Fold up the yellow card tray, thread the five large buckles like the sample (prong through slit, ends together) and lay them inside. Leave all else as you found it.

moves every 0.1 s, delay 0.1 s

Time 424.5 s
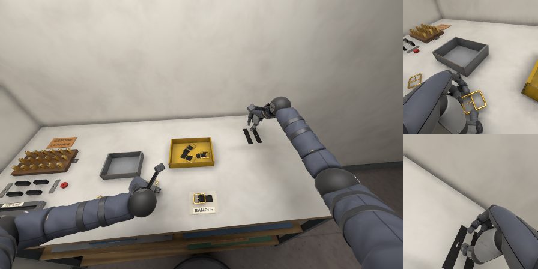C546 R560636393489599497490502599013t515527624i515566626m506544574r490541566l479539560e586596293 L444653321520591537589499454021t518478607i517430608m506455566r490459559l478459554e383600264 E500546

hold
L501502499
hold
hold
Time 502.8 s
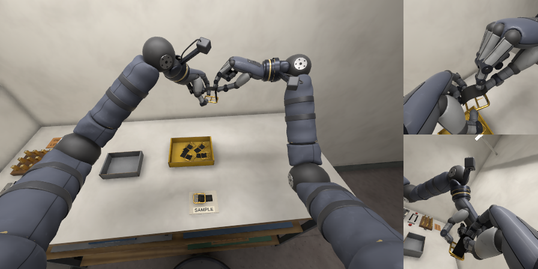C546 R510562359429570504431430518000t516540622i516555623m507545563r490543556l478541551e570597298 L503575360543589487478496403021t518478607i517429608m507456567r490458559l478460554e420577306 E500546

R505503498502500501500
R506504497502500500500
R505504498501500499500
hold
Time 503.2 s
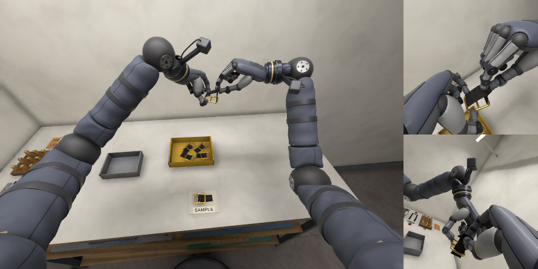C546 R512563358429570506432429517000t516540622i516555623m507545563r490543556l478541551e570598297 L502574360543589487478496403021t518478607i517429608m507456567r490458559l478460554e420577306 E500546

R500501499
hold
hold
hold
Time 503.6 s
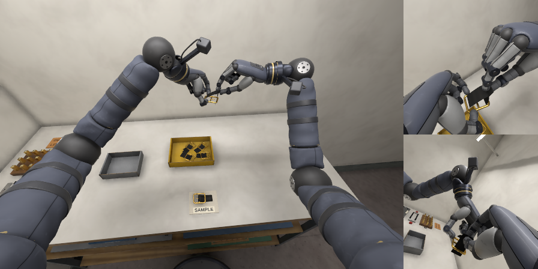C546 R513563358429570506431429517000t516540622i516555623m507545563r490543556l478541551e571599296 L503575360543589487478496403021t518478607i517429608m507456567r490458559l478460554e420577306 E500546

R499501500500500496500
R499503501500500492500
R499504501499499490500
R498505500498499490500
